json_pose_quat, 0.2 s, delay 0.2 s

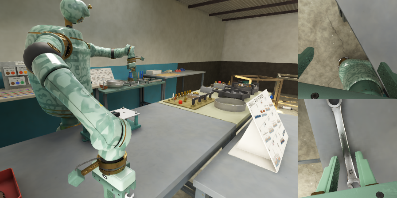R 332 -692 16, 0 0 -100, -70 71 0, 28. L 434 229 220, 20 -1 -98, -8 -100 0, 110. Base. Camera 374 -1039 399, 13 96 -26, 99 -13 1
{"right": {"position": [0.332, -0.692, 0.016], "rotation": [0.003, 0.380, -0.925, 0.002], "gripper": 0.028}, "left": {"position": [0.434, 0.229, 0.220], "rotation": [0.002, 0.994, -0.038, 0.102], "gripper": 0.110}, "base": [0.000, 0.000, 0.000]}

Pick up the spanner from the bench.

{"right": {"position": [0.332, -0.693, 0.013], "rotation": [0.003, 0.380, -0.925, 0.003]}}
